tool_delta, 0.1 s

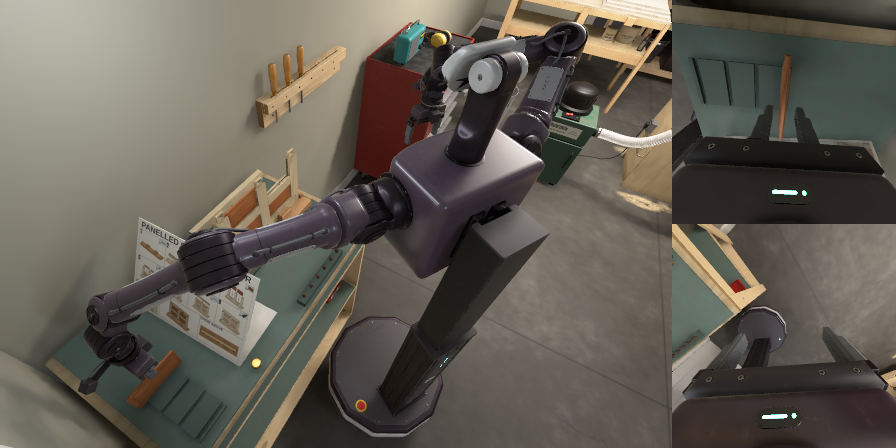R 338 720 1030, 0 100 0, 87 0 50, 110. L -431 922 281, 0 100 0, -87 0 50, 31. Base. Camera 1050, 4 76 64, 100 -5 0

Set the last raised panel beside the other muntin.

R500499500 L500499524500500500500 B500500500
